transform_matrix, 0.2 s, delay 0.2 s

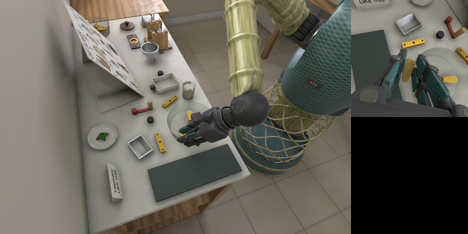R 864 -124 944, 36 -44 -82, -77 -63 -1, 21. Base. Camera 1090 71 1483, -38 -43 -82, -78 63 3
matrix: 0.517 -0.774 0.365 0.864 -0.637 -0.633 -0.439 -0.124 0.571 -0.005 -0.821 0.944; gripper: 0.021
base: 0.000 0.000 0.000

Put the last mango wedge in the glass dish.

matrix: 0.473 -0.820 0.322 0.799 -0.678 -0.572 -0.461 -0.191 0.562 0.000 -0.827 0.944; gripper: 0.019
